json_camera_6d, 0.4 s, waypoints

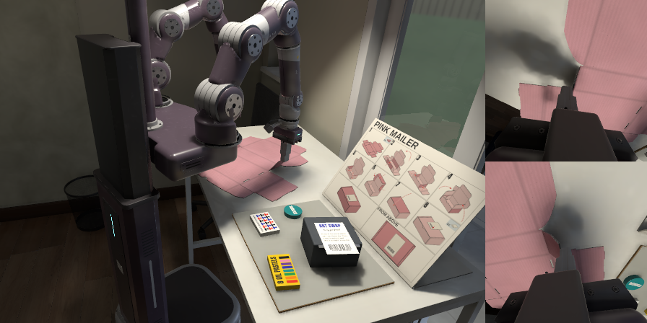R 154 -14 1221, -4 89 46, 69 35 -63, 0. L -58 -125 1408, -3 89 45, 70 33 -63, 0. Base. Camera 1433, 4 -89 -46
{"right": {"position": [0.154, -0.014, 1.221], "rotation": [0.720, -0.292, 0.630, 0.693, 0.351, -0.630], "gripper": 0.000}, "left": {"position": [-0.058, -0.125, 1.408], "rotation": [0.710, -0.299, 0.637, 0.703, 0.334, -0.627], "gripper": 0.000}, "base": [0.000, 0.000, 0.000]}

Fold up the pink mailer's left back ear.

{"right": {"position": [0.155, -0.013, 1.222], "rotation": [0.719, -0.292, 0.630, 0.693, 0.354, -0.628], "gripper": 0.000}, "left": {"position": [-0.020, -0.085, 1.386], "rotation": [0.710, -0.295, 0.640, 0.701, 0.207, -0.683], "gripper": 0.000}, "base": [0.000, 0.000, 0.000]}
